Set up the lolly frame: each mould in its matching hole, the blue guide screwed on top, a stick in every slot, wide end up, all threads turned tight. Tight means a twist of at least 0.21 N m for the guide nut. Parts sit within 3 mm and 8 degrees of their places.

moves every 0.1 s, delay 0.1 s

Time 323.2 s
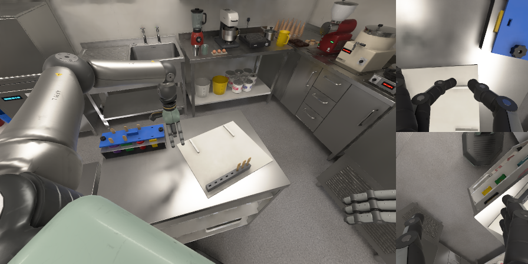C547 R604595273501600501410500543126t500425645i523574647m500574647r477574647e624499203 L473646385502600492466509594018t500519645i523401632m500483646r477402633e420548342 E525547

Re500500503 L558500473500496500500e536494509
L558499474500496500500e539493508
L556499474501497500500e539500506
L558498474501497500500r500496496e542502505
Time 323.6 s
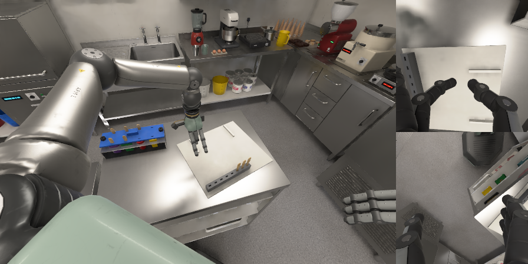C547 R604595273500600501410500543126t500425645i523574647m500574647r477574647e624499203 L498646374503600492460508591018t500519645i523401632m500483646r477402634e434546346 E525547

L556500473500497500500e547505502
L558499474500497499500e547505500
L557500474501496499500e548505497
L556500474501496500500e552502493
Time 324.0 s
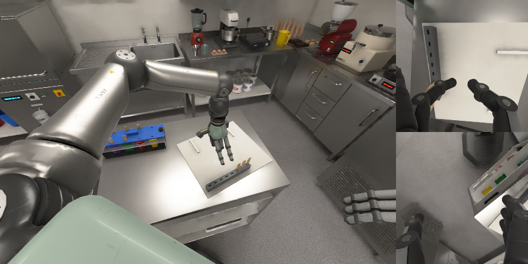C547 R603595273501600501410500543126t500425645i523574647m500574647r477574647e624499203 L524646362503600493456508589018t500519645i523401632m500483646r477403634e453547347 E525547

L553500476500497500500r500496497e553497489
L548502478500497500500e549500487
L539506482501498499500
L527512486501498499500r500496496
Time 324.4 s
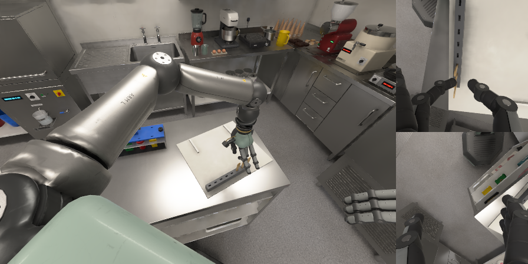C547 R603595273500600501410500543126t500425645i523574647m500574647r477574647e623499203 L548647352503600493451507587018t500519645i523401632m500483646r477401632e478548342 E525547

L515513492
L504511497r500496497
L499506499
hold
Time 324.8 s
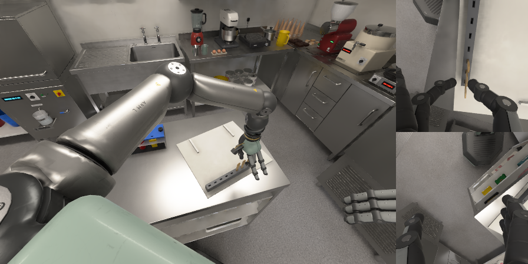C547 R603595273500600501410500543126t500425645i523574647m500574647r477574647e623499203 L553652350503600494450507586018t500519645i523401632m500483646r477399630e483552340 E525547

Lr500499499
hold
hold
hold
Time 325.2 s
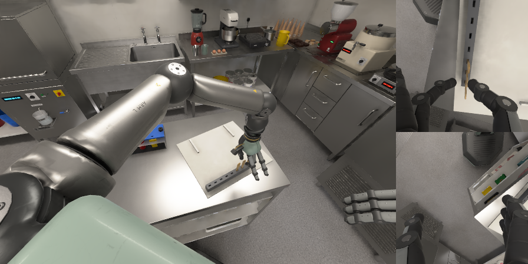C547 R603595273500600501410500543126t500425645i523574647m500574647r477574647e623499203 L553652349504600494450507586018t500519645i523401632m500483646r477397629e483552340 E525547

L497499501
L496499501
hold
hold
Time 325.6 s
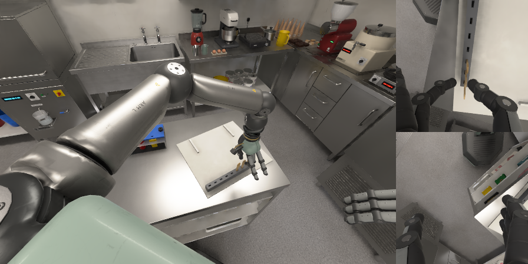C547 R603595273500600501410500543126t500425645i523574647m500574647r477574647e623499203 L553652350504600494450507586018t500519645i523401632m500483646r477398629e483552340 E525547

L494506499
L489514499t500499500i500497497m500501500
L489520499m500502500
L492521499t500496499i500498498m500507498r500503502
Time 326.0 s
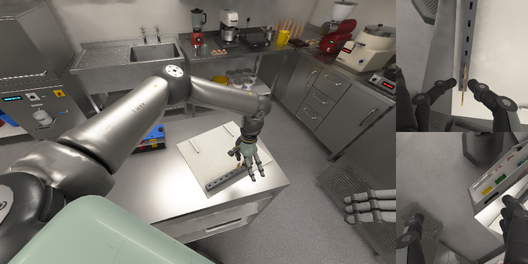C547 R603595273500600501410500543126t500425645i523574647m500574647r477574647e623499203 L550656350503600494450507586017t500518645i523401632m500483646r477398629e481554341 E525547

L496517499t500498500i500496497m500502500r500500499
L498511500m500503499r500499500
Lt500500501m500498501
Lt500499500m500501500
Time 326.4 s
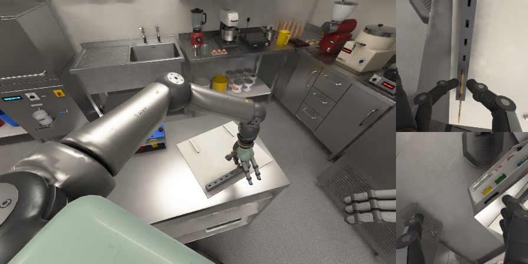C547 R603595273500600501410500543126t500425645i523574647m500574647r477574647e623499203 L549663350503600494450507586012t500516645i523398630m500487646r477398629e481558341 E525547

L499499499t500496498i500502502m500506498r500503503
Lt500498500i500500499m500501501r500499500
Lt500496500m500503501
Lr500499499
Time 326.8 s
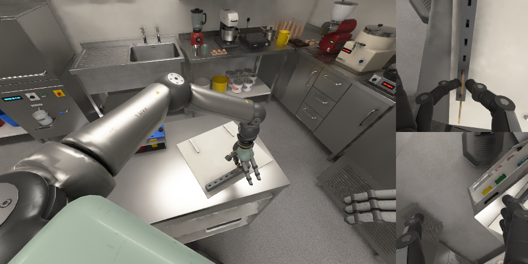C547 R603595273500600501410500543126t500425645i523574647m500574647r477574647e623499203 L549663350504600494450507586007t500514644i523399631m500489646r477398629e481558341 E525547

Lt500497501m500504501
Lt500496501m500505500
Lm500505500
Lt500495500
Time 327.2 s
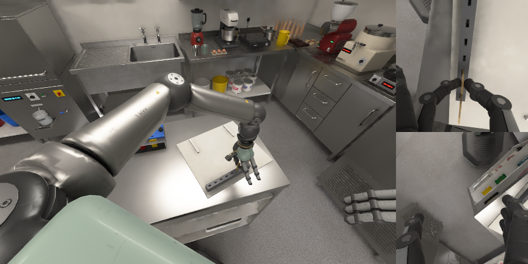C547 R603595273500600501410500543126t500425645i523574647m500574647r477574647e623499203 L549663350504600494450507586001t500511645i523402633m500492647r477400631e481558341 E525547

Lt500498499m500504498
Lt500495497i500498498m500509495r500500499
Lt500493496i500501501m500514493r500503503
Lt500492496i500504503r500506505
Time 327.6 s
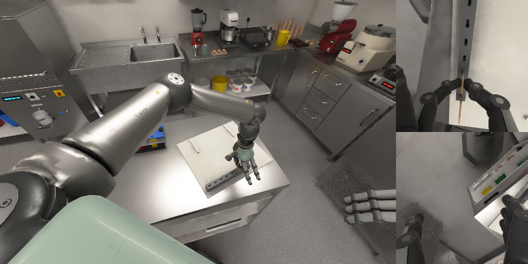C547 R603595273500600501410500543126t500425645i523574647m500574647r477574647e623499203 L549663350504600494450507586000t500510645i523404635m500494646r477403634e481558341 E525547

Lt500492496i500505504m500513494r500506505
Li500506504r500506505
Li500506504r500505504
hold
Li500505503r500502501
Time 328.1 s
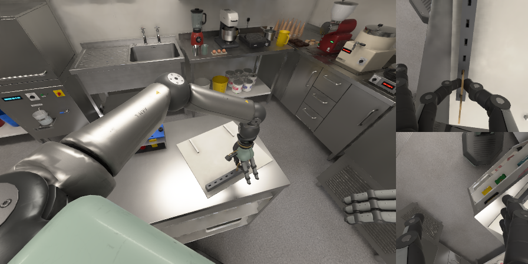C547 R603595273500600501410500543126t500425645i523574647m500574647r477574647e623499203 L549663350504600494450507586000t500510644i523411640m500494646r477410639e481558341 E525547

L498498499
L498491499i500505503r500502501
L499482500i500504502r500504502
L498475500
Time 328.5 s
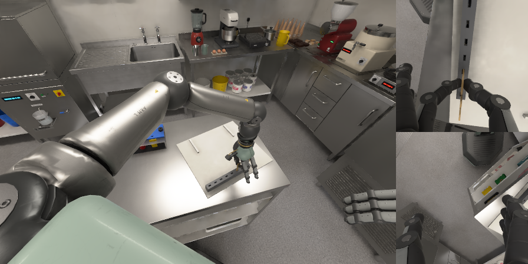C547 R603595273500600501410500543126t500425645i523574647m500574647r477574647e623499203 L549661350504600494450507586000t500510644i523415642m500494646r477412640e480558341 E525547

L497471500i500502501r500505502
L491467502500496501500i500503501r500505502e492479504
L483464504500490501500r500505502
L468469509500481501500r500505502e470479508
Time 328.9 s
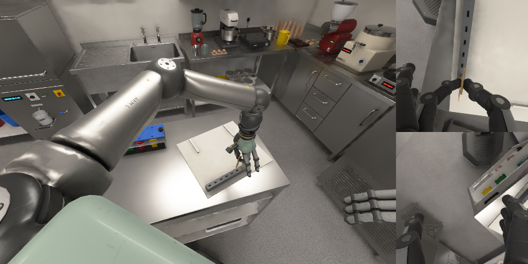C547 R603595273500600501410500543126t500425645i523574647m500574647r477574647e623499203 L547648351503600494446507584000t500509644i523419644m500494646r477418643e477550342 E525547

L454477514500472502500i500503501e460482509
L443486518500466503500e455481507
L439493519501463503500e451487505
L438497519501462502500e447497503
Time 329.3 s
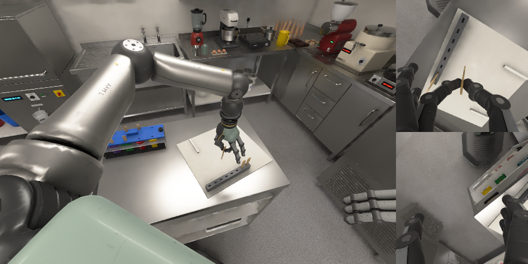C547 R603595273500600501410500543126t500425645i523574647m500574647r477574647e623499203 L527640357502600496416504553000t500509644i523422645m500494646r477422645e460541346 E525547

L439499519501462502500e447503500
L438499519501461502500e450500496
L438499518501461502500e453496493
L439499518501462501500e454498490
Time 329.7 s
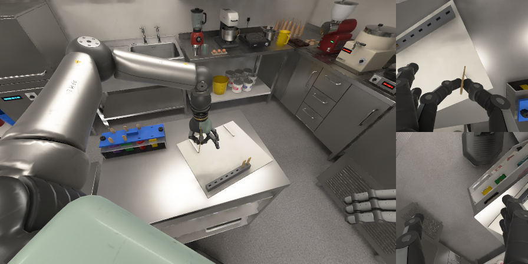C547 R604595273500600501410500543126t500425645i523574647m500574647r477574647e624499203 L497639367502600499401502490000t500509644i523422645m500494646r477422645e431539344 E525547

L439500519501462501500e455503488
L439499519502462502500
L439499519502462501500
L439500519502462501500
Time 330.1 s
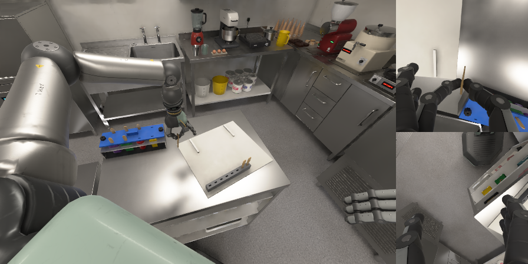C547 R604594273500600501410500543126t500425645i523574647m500574647r477574647e624499203 L473639375501600501418501443000t500509644i523422645m500494646r477422645e416541340 E525547

L439500518502461500500e467507483
L440499519502462500500e471504483
L440499519502462500500e475506484
L443499517502464500500e480506486
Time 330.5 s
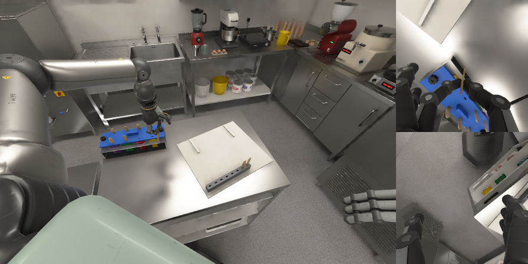C547 R604595273500600501410500543126t500425645i523574647m500574647r477574647e624499203 L446639384500600503464503407000t500509644i523422645m500494646r477422645e400544332 E525547

L448499516503467500500e484505488
L456500514503472500500e489503491
L466500510502478500500e494503495
L477500507501485500500
